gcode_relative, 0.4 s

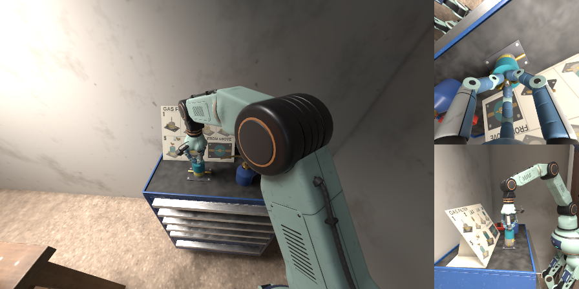R 520 196 110, 1 0 -100, 97 25 1, 13, tips 0 -14 146, 15 -1 145, -12 9 147. Base. Camera 55 195 589, 75 -14 -65, -18 -98 0

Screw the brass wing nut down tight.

G91 G1 X-0.6 Y-0.4 Z0.1 A0.0 B-0.1 C5.5 S45.2
M100 (thumb) 0.0 -17.5 1.2
M100 (index) 16.4 14.2 1.5
M100 (middle) -15.3 7.9 0.1
